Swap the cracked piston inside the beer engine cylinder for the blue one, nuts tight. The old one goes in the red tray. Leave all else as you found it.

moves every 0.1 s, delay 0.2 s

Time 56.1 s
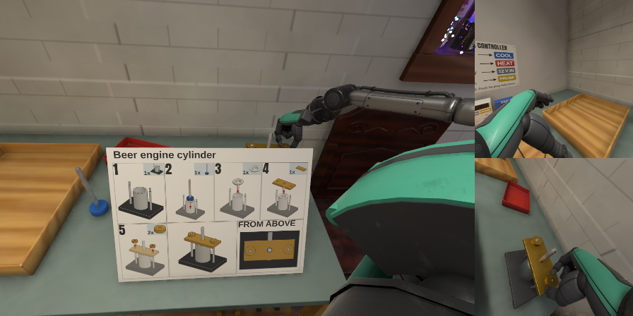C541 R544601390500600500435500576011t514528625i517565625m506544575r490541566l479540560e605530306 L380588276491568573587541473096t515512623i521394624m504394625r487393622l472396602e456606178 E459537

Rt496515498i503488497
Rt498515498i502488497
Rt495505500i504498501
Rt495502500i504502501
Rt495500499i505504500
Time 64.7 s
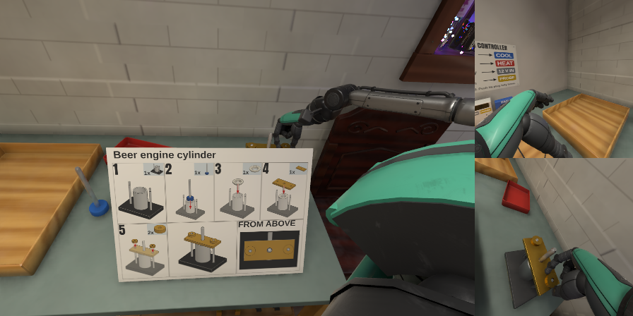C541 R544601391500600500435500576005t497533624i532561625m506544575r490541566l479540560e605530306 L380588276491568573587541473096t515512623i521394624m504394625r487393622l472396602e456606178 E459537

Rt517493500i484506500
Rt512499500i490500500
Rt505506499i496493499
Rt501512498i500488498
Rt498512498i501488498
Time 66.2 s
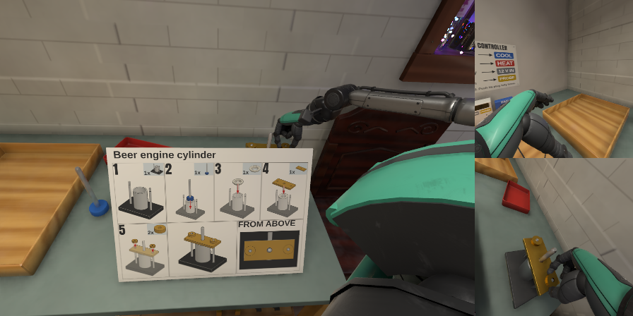C541 R544601390500600500435500576006t504532625i526561625m506544575r490541566l479540560e605530306 L380588276491568573587541473096t515512623i521394624m504394625r487393622l472396602e456606178 E459537

Rt494499499i504504500
Rt498497500i502505500
Rt505493500i496508500
Rt513491500i488509500
Rt517492500i483507500
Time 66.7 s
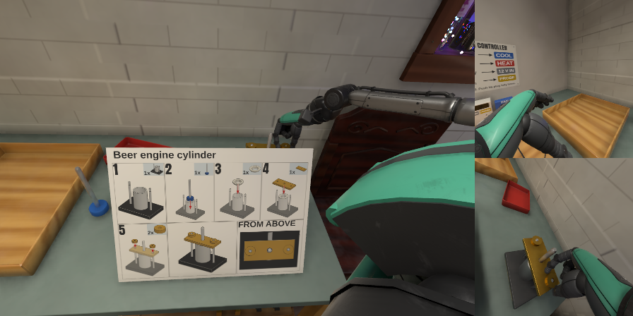C541 R542603386500600500434500576007t497532624i532563625m506544575r490541566l479540560e604532302 L379590269490568573587541473096t515512623i521394624m504394625r487393622l472396602e456608172 E459537

Rt514497500i487502500
Rt508503499i494495499
Rt503510498i500489498
Rt501513498i502487498
Rt498510498
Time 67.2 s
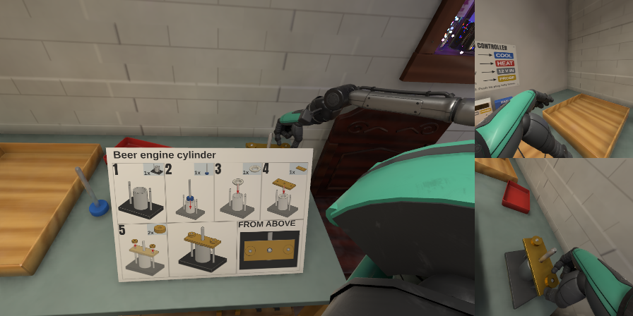C541 R544603387500600500435500576015t516526624i515568625m506544575r490541566l479540560e605532302 L380590271491568573587541473096t515512623i521394624m504394625r487393622l472396602e456608174 E459537

Rt497510498i502491498
Rt496510498i503491498
Rt495511498i504490497
Rt495512498i505490497
Rt495513498i505489497
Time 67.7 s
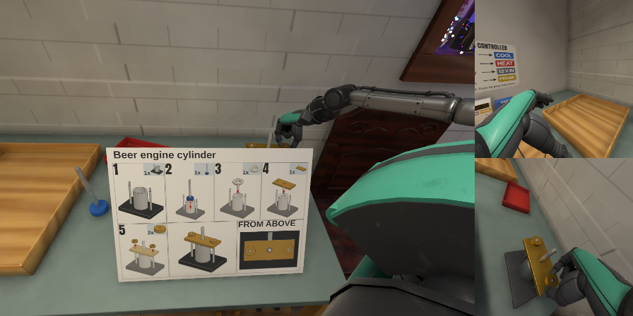C541 R544601390500600500435500576011t514528625i517565625m506544575r490541566l479540560e605530306 L380588276491568573587541473096t515512623i521394624m504394625r487393622l472396602e456606178 E459537

Rt496515498i504488497
Rt498515498i503488497
Rt500515498
Rt495503499i504500500
Rt494500500i505503501
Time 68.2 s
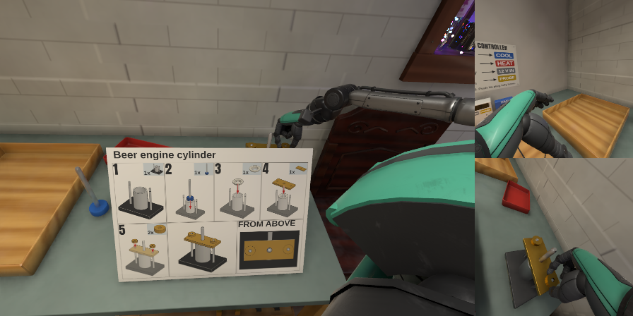C541 R544601390500600500435500576005t503532625i527559625m506544575r490541566l479540560e605530306 L380588276491568573587541473096t515512623i521394624m504394625r487393622l472396602e456606178 E459537

Rt495498500i504504501
Rt501495500i499507500
Rt510492500i491509500
Rt517492500i485508500
Rt516493500i485505500
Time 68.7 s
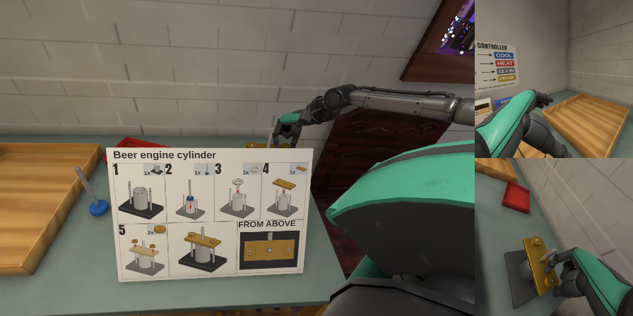C541 R542603386500600500434500576007t497531625i532563626m506544575r490541566l479540560e604532301 L379590269490568573587541473096t515512623i521394624m504394625r487393622l472396602e456608172 E459537

Rt511500499i491498499
Rt504508499i497492499
Rt502513498i501487498
Rt498512498i502488498
hold
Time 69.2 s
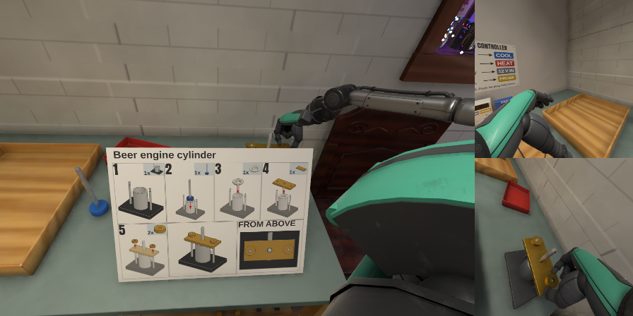C541 R544603387500600500435500576015t516526624i515568625m506544575r490541566l479540560e605532302 L380590271491568573587541473096t515512623i521394624m504394625r487393622l472396602e456608174 E459537

Rt497510498i503491498
Rt496511498i504490498
Rt495512498i505490498
Rt494513498i505489497
Rt495514498i504488497
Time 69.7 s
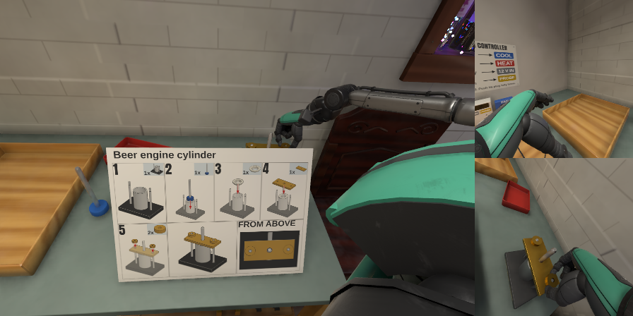C541 R544603387500600500435500576011t512528625i518564625m506544575r490541566l479540560e605532302 L380590271491568573587541473096t515512623i521394624m504394625r487393622l472396602e456608174 E459537

Rt497515498i503488497
Rt499515498i501488497
Rt496504499i504499500
Rt495501499i505502500
Rt495499499i505504500
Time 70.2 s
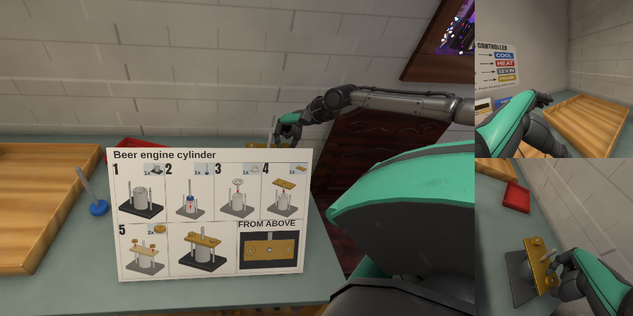C541 R544601390500600500435500576005t502532625i527559625m506544575r490541566l479540560e605530306 L380588276491568573587541473096t515512623i521394624m504394625r487393622l472396602e456606178 E459537

Rt498497500i501506500
Rt506493500i494508500
Rt514492500i487509500
Rt517493500i484507500
Rt513498500i489501500
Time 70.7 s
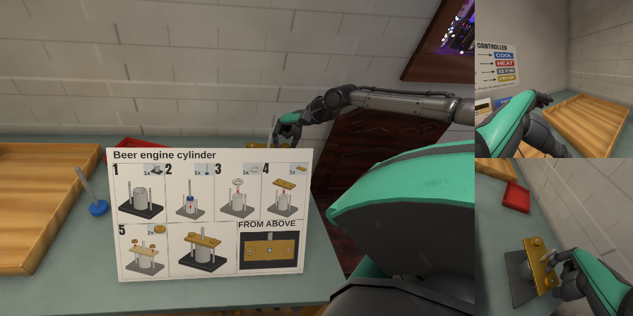C541 R542603386500600500434500576012t501529625i528566625m506544575r490541566l479540560e604532301 L379590269490568573587541473096t515512623i521394624m504394625r487393622l472396602e456608172 E459537

Rt507505499i495494499
Rt502511499i500488499
Rt501513498i501487498
Rt498511498
Rt497510498i502490498
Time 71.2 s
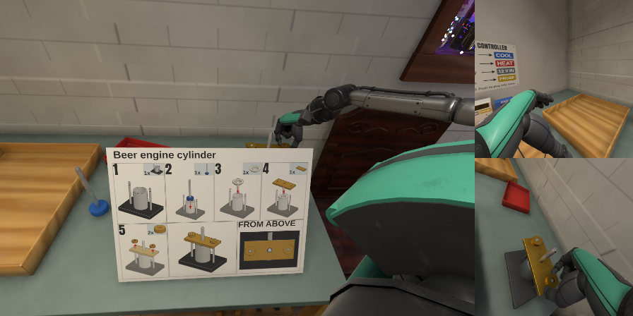C541 R542603386500600500434500576013t516528624i515566625m506544575r490541566l479540560e604532301 L379590269490568573587541473096t515512623i521394624m504394625r487393622l472396602e456608172 E459537

Rt496511497i504490497
Rt494512497i505490497
Rt494513498i506489497
Rt494514498i505489497
Rt496515498i504488497
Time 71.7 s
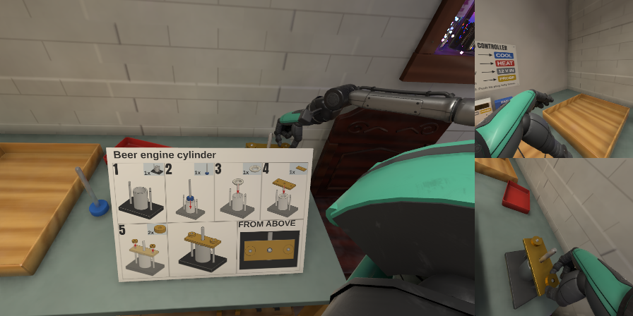C541 R544601390500600500435500576011t512528625i518565625m506544575r490541566l479540560e605530306 L380588276491568573587541473096t515512623i521394624m504394625r487393622l472396602e456606178 E459537

Rt498515498i502488497
hold
Rt501508500i500494499
Rt497502500i502500500
Rt495499500i505503501
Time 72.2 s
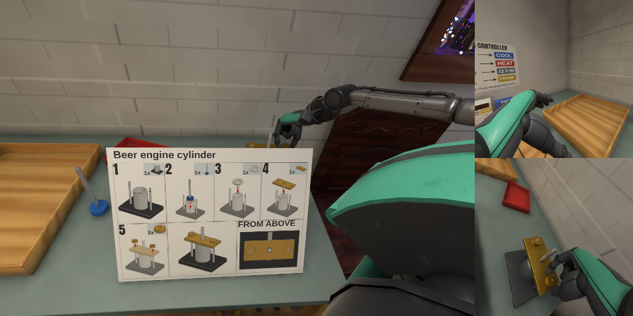C541 R544601390500600500435500576004t502533625i528559625m506544575r490541566l479540560e605530306 L380588276491568573587541473096t515512623i521394624m504394625r487393622l472396602e456606178 E459537

Rt496497499i503505500
Rt503494499i497508500
Rt511492500i489509500
Rt516492500i485508500
Rt499501500i501499500
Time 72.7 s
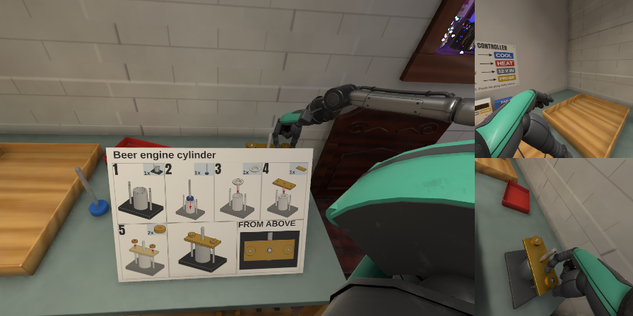C541 R542603386500600500434500576010t500530625i530565625m506544575r490541566l479540560e604532301 L379590269490568573587541473096t515512623i521394624m504394625r487393622l472396602e456608172 E459537

Rt502499500i499500500
Rt505498499i496501500m500499499l500499500
hold
hold
Rt502505500i497498500
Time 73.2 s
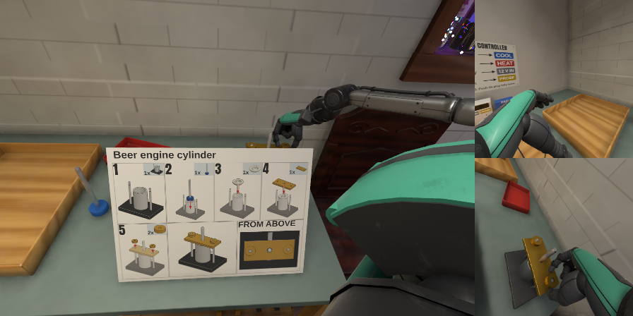C541 R544603387500600500435500576016t509526625i522569625m506544575r490541566l479540560e605532302 L380590271491568573587541473096t515512623i521394624m504394625r487393622l472396602e456608174 E459537

Rt500504500i498496500
Rt501504500
Rt500504500i500495500
Rt500499500i500495500
Ri500495500
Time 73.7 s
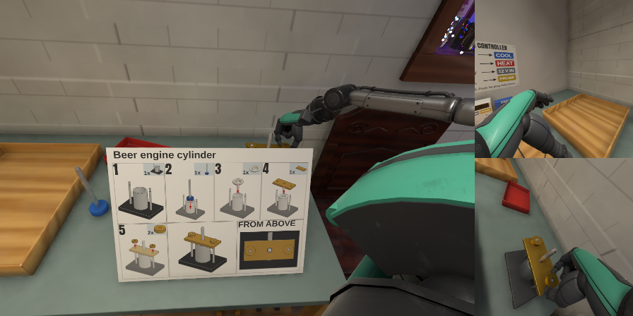C541 R544603387500600500435500576013t515527624i515567625m506543574r490541566l479539560e605532302 L380590271491568573587541473096t515512623i521394624m504394625r487393622l472396602e456608174 E459537

Rt500503499i500496499l500500499
Rt501508498i501493497m500500498r500500497l500500497
Rt501510498i502492497m500500497
Rl501500497
Ri501492498m500500497r500500497l501501497
Rm500500497
Rm500500497r499500497l500500498
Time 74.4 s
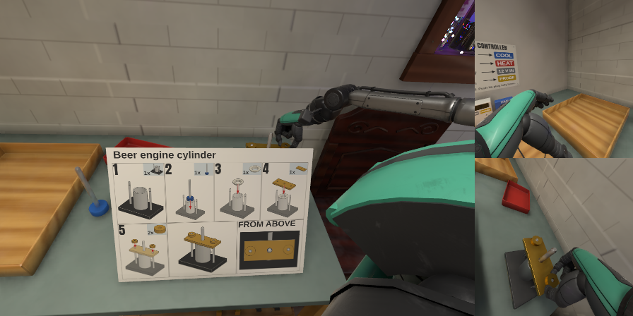C541 R542603386500600500435500576011t515528624i516565625m506543571r491541563l479539557e604532301 L379590269490568573587541473096t515512623i521394624m504394625r487393622l472396602e456608172 E459537

Rm500500497r499500497l500500498
hold
Rm500500497r500501497l500501498
hold
Rm500500497r500501498l500501498
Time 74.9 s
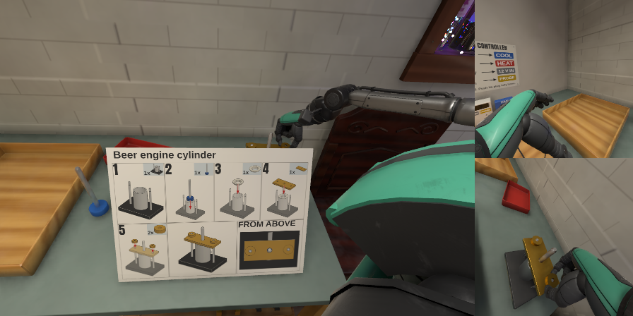C541 R542603386500600500434500576011t515528624i515565625m507543567r490540559l479540553e604532301 L379590269490568573587541473096t515512623i521394624m504394625r487393622l472396602e456608172 E459537

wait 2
Rt501505499i501495499m500500502r500500501l500500501
Rt500496500i500504500m500500503r500499502l500499502
Rt500495500i500505500m500500504r500499503l500499503
Rm500500503r500499503
Rm500500503r500500503l501500502
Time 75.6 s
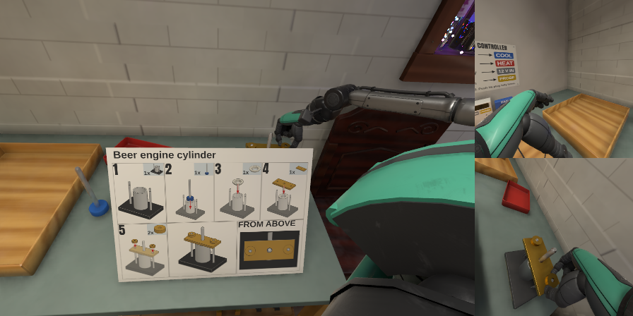C541 R544603387500600500435500576015t515526624i515568625m507543566r490540559l478540553e605532302 L380590271491568573587541473096t515512623i521394624m504394625r487393622l472396602e456608174 E459537

Rl501500502
Rt500501500i500499500m500500502r500500502
Rt500505499i500495499
Rt501510499i501490499l500500501
Rt501513498i501487498m500500501r500500501
Rt498511498i502489498
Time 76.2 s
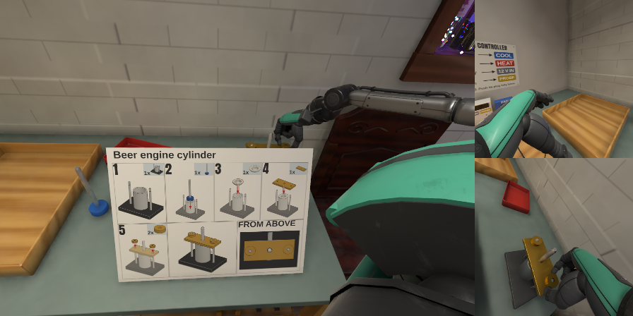C541 R544603387500600500435500576015t515526624i515568625m507543570r490540563l479540556e605532302 L380590271491568573587541473096t515512623i521394624m504394625r487393622l472396602e456608174 E459537

Rm500500501
Rt497511498i504489497
Rt496511498i504489497m500500501
Rt496512498i505488497
Rt496513498i504488497
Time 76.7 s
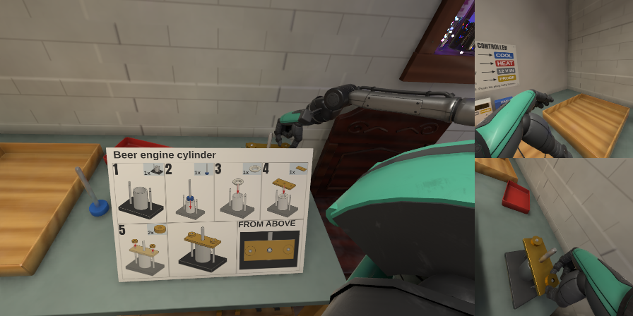C541 R544603387500600500435500576010t513529624i518565625m507543571r490540563l478540557e605532303 L380590271491568573587541473096t515512623i521394624m504394625r487393622l472396602e456608174 E459537

Rt497514498i504488497l500500501
Rt498515498i502488497r500500501
Ri501488497
Rt497503500i503499500
Rt496499500i504502500
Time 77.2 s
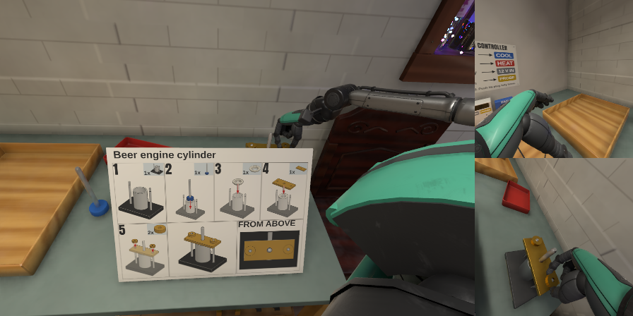C541 R544601390500600500435500576003t502533624i527559625m507543572r490540564l478540557e605530306 L380588276491568573587541473096t515512623i521394624m504394625r487393622l472396602e456606178 E459537

Rt497498500i504504500
Rt501496500i501506500
Rt508493500i494508500
Rt514492500i487508500
Rt515493500i485506500
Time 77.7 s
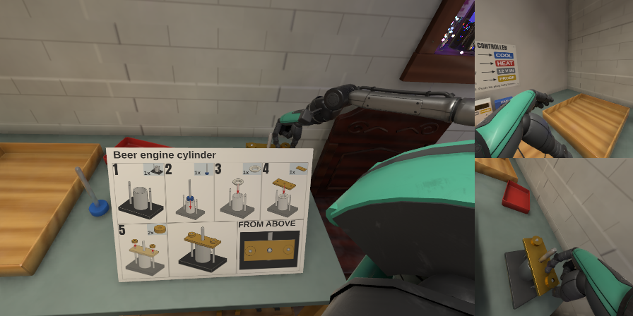C541 R542603386500600500434500576009t500530624i530564625m507543572r490540564l478540558e604532301 L379590269490568573587541473096t515512623i521394624m504394625r487393622l472396602e456608172 E459537

Rt510499500i490500500
Rt505506499i496493499
Rt502512498i500488498
Rt499512498i501487498
Ri502489498
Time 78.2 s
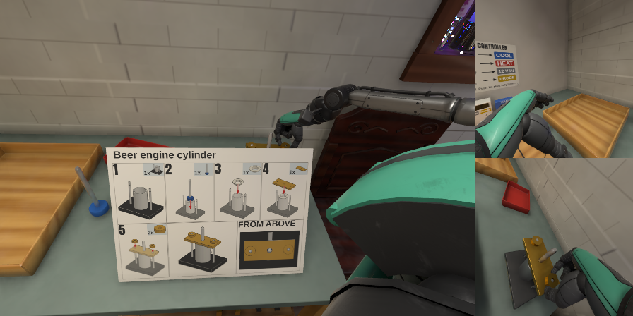C541 R544603387500600500435500576012t515528624i516566625m507543572r490540564l478540558e605532302 L380590271491568573587541473096t515512623i521394624m504394625r487393622l472396602e456608174 E459537

Rt498511498
Rt498511497i504489497
Rt498512497i505489497
Rt497513498i505488497
Rt498514498i504488497
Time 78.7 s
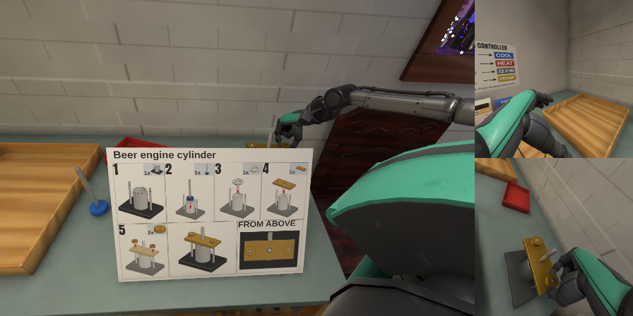C541 R544603387500600500435500576010t510529624i518565625m507543572r490540564l478540558e605532303 L380590271491568573587541473096t515512623i521394624m504394625r487393622l472396602e456608174 E459537

Rt499514498i502488497
Rt501514498i501488497
Rt498503500i504498500
Rt497500500i504501500
Rt496498500i504504500
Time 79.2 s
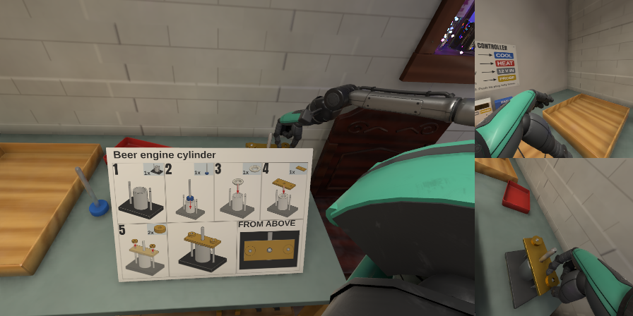C541 R544601390500600500435500576002t501534624i528558625m507543572r490540564l478540558e605530306 L380588276491568573587541473096t515512623i521394624m504394625r487393622l472396602e456606178 E459537

Rt499497500i502505500
Rt504494500i496507500
Rt512492500i490508500
Rt515493500i485506500
Rt512497500i488502500
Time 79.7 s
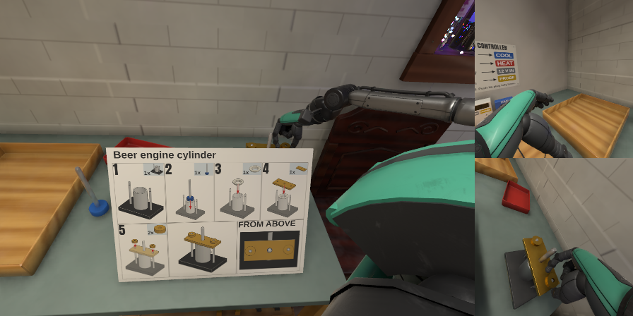C541 R542603386500600500434500576010t500530624i529565625m507543572r490540564l478540558e604532301 L379590269490568573587541473096t515512623i521394624m504394625r487393622l472396602e456608172 E459537

Rt507504499i493496499
Rt503510498i499490498
Rt502513498i501487498
Rt499511498i502489498
Rt498510498
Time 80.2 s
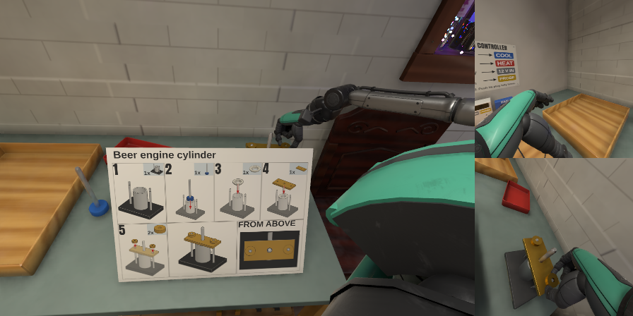C541 R542603386500600500434500576011t515529623i515565624m507543572r490540564l478540558e604532302 L379590269490568573587541473096t515512623i521394624m504394625r487393622l472396602e456608172 E459537

Rt497510498i504489497
Rt497511498i505489497
Rt497512498i505489497
Rt497514498i504488497
Rt499514498i503488497
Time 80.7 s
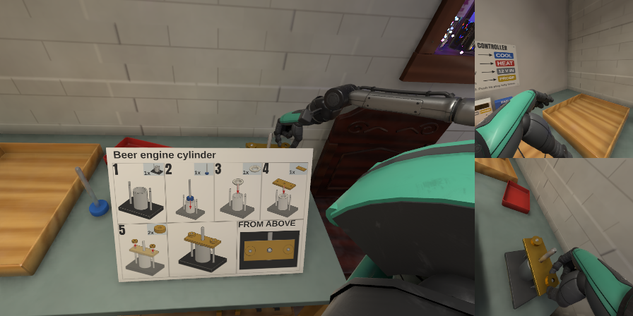C541 R544603387500600500435500576010t509529624i520564625m507543572r490540564l478540558e605532302 L380590271491568573587541473096t515512623i521394624m504394625r487393622l472396602e456608174 E459537

Rt500514498i502488497
Rt502514498i500489497
Rt497502500i503500500
Rt496499500i504503500
Rt497498500i504504500
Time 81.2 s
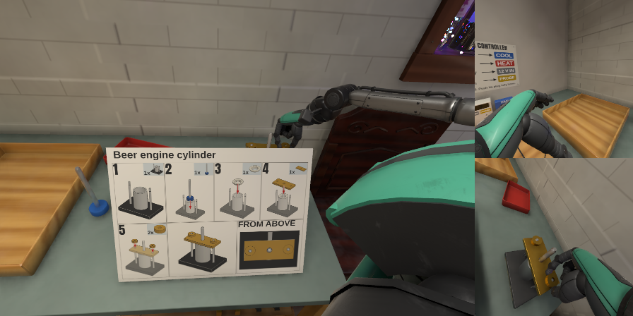C541 R544601390500600500435500576002t501534624i528558625m507543572r490540564l478540558e605530306 L380588276491568573587541473096t515512623i521394624m504394625r487393622l472396602e455606178 E459537

Rt502495500i499506500
Rt509493500i492508500
Rt515492500i486508500
Rt515494500i487505500
Rt510500500i492498500
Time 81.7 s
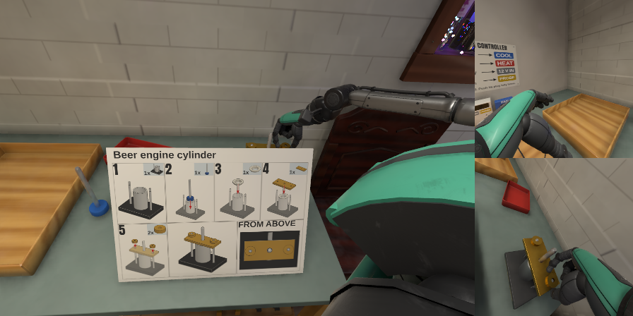C541 R542603386500600500434500576014t506527624i524568625m507543572r490540564l478540558e604532301 L379590269490568573587541473096t515512623i521394624m504394625r487393622l472396602e456608172 E459537

Rt504508499i497492499
Rt502513498i500487498
Rt498512498i501488498
Ri502489498
Rt497511497i503489497
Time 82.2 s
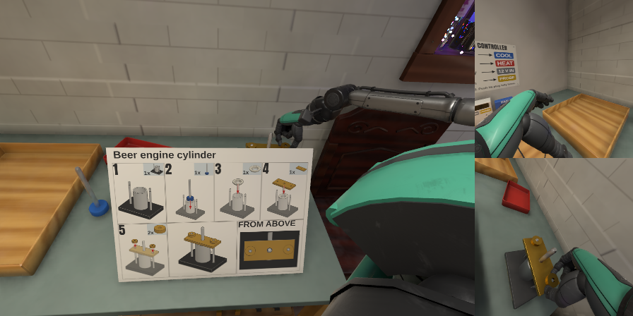C541 R544603387500600500435500576011t515528624i515565625m507543572r490540564l478540558e605532302 L380590271491568573587541473096t515512623i521394624m504394625r487393622l472396602e456608174 E459537

Rt497512497i504489497
Rt497513497i505489497
Rt497514498i505489497
Rt497515498i503488497
Rt499515498i502488497
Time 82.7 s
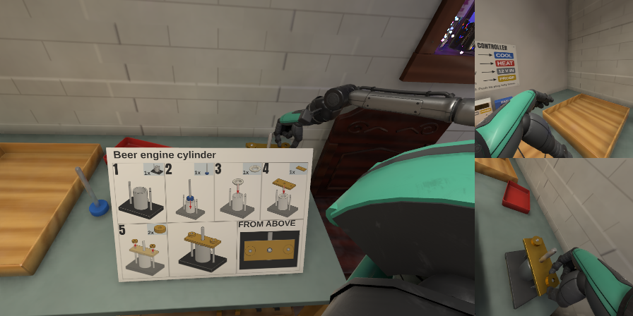C541 R544601390500600500435500576009t509529624i521563625m507543572r490540564l478540558e605530306 L380588276491568573587541473096t515512623i521394624m504394625r487393622l472396602e456606178 E459537

Rt500514498i500489497
Rt497504500i503499500
Rt496501500i504502500
Rt496499500i505504501
Rt499497499i502505500
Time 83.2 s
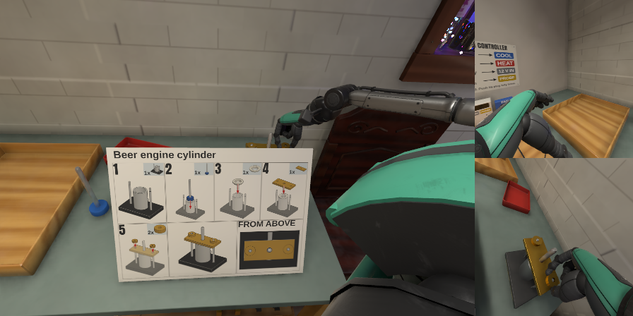C541 R544601390500600500435500576003t501533624i528559625m507543572r490540564l478540558e605530306 L380588276491568573587541473096t515512623i521394624m504394625r487393622l472396602e456606178 E459537

Rt505493500i495507500
Rt513492500i488508500
Rt515493500i485506500
Rt512498500i489501500
Rt506505499i495494499
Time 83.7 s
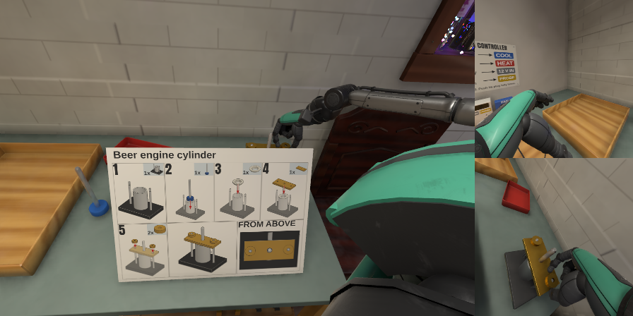C541 R542603386500600500434500576016t509525624i521569625m507543572r490540564l478540558e604532301 L379590269490568573587541473096t515512623i521394624m504394625r487393622l472396602e456608172 E459537

Rt502511498i499489498
Rt501513498i501488498
Rt498511498
Ri503489498
Rt497511497i504489497
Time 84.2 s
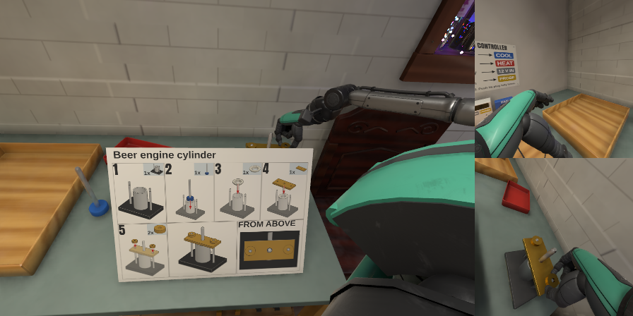C541 R542603386500600500434500576011t515529624i515565625m507543572r490540564l478540558e604532302 L379590269490568573587541473096t515512623i521394624m504394625r487393622l472396602e456608172 E459537

Rt497512498i505489497
Rt497513498i505488497
Rt498514498i504488497
Rt499514498i503488497
Rt501514498i501488497
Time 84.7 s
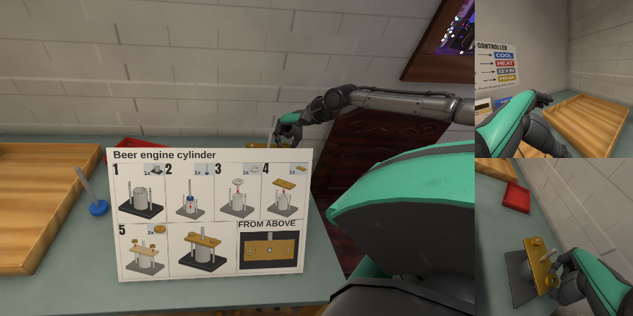C541 R544603387500600500435500576008t507530624i523562625m507543572r490540564l478540558e605532303 L380590271491568573587541473096t515512623i521394624m504394625r487393622l472396602e456608174 E459537

Rt502513498
Rt497501500i503501500
Rt496498500i505503500
Rt497497500i503505500
Rt503495500i498507500
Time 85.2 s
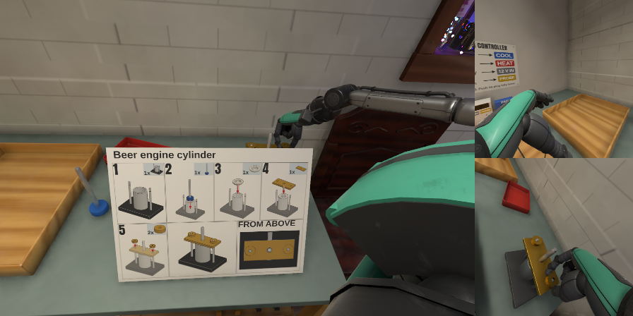C541 R544601391500600500435500576003t499533624i530559625m507543572r490540564l478540558e605530306 L380588276491568573587541473096t515512623i521394624m504394625r487393622l472396602e456606178 E459537

Rt510492500i490508500
Rt515492500i486507500
Rt513496500i487503500
Rt508502499i493497499
Rt504509499i498491499
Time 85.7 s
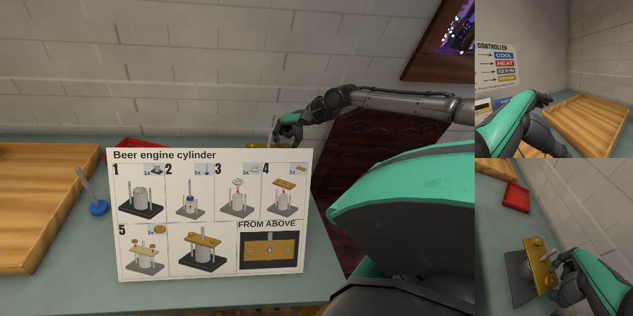C541 R544603387500600500435500576016t510525624i520569625m507543572r490540564l478540558e605532303 L380590271491568573587541473096t515512623i521394624m504394625r487393622l472396602e456608174 E459537

Rt502513498i501488498
Rt499511498i501489498
Rt498510498i502490498
Rt497510497i503489497
Rt497511497i504489497
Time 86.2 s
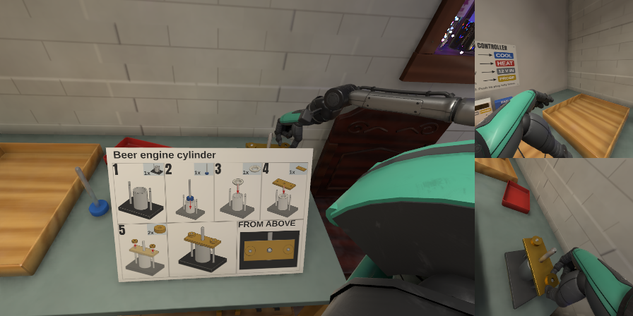C541 R544603387500600500435500576011t514529624i516565625m507543572r490540564l478540558e605532303 L380590271491568573587541473096t515512623i521394624m504394625r487393622l472396602e456608174 E459537

Rt498512498i505489497
Rt498513498i505488497
Rt499514498i504488497
Rt500514498i502488497
Ri500489497
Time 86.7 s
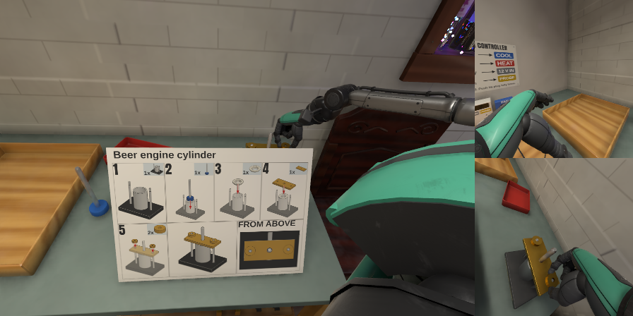C541 R544603387500600500435500576006t505531624i525561625m507543572r490540564l478540558e605532302 L380590271491568573587541473096t515512623i521394624m504394625r487393622l472396602e456608174 E459537

Rt498502500i503499500
Rt496499500i504502500
Ri504504500
Rt500496500i500506500
Rt507493500i493508500
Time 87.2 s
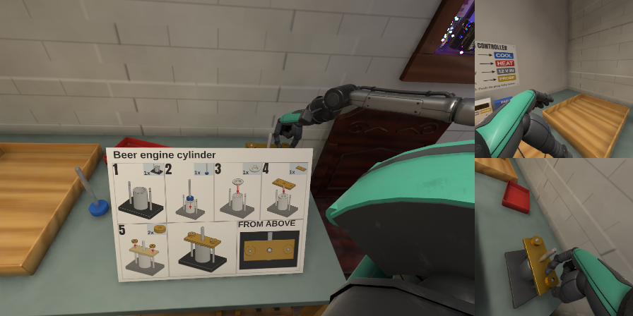C541 R544601391500600500435500576004t498532624i531560625m507543572r490540564l478540558e605530306 L380588276491568573587541473096t515512623i521394624m504394625r487393622l472396602e456606178 E459537

Rt513492500i487508500
Rt515494500i486505500
Rt511499500i491500500
Rt505506499i496493499
Rt502512498i500488498
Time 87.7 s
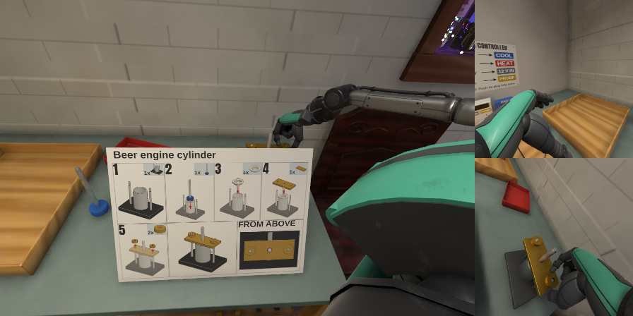C541 R544603387500600500435500576017t512525624i518570625m507543572r490540564l478540558e605532303 L380590271491568573587541473096t515512623i521394624m504394625r487393622l472396602e456608174 E459537

Rt499512498i501488498
Rt498510498
Rt498510498i503490498
Rt497511498i504489497
Rt497512498i505489497
